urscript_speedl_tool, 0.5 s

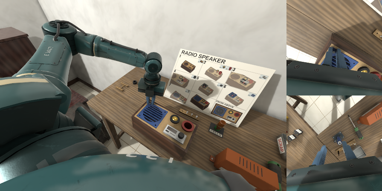R 531 257 -102, 0 100 1, -52 -1 85, 49. L 36 406 362, 0 100 0, 96 0 -29, 13. Base. Head 37 45. Camera 1320, 0 71 71, 100 0 0

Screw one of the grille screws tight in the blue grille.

speedl(in_tool([0.000, 0.000, 0.000, 0.00, 0.00, 0.00]), a=5) # right
rq_move(142) # right
speedl(in_tool([-0.006, -0.009, 0.000, 0.00, -0.01, -2.23]), a=5) # left
rq_move(226) # left
set_base([0.000, 0.000, 0.000])
set_head([0.00, 0.00])
